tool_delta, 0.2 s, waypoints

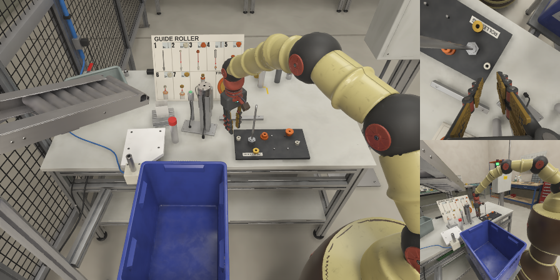R 85 900 864, 4 100 -1, -85 3 -53, 31. Base. Camera 976, -1 75 66, 100 1 0

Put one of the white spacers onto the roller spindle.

R523501516495498504500 B500500500
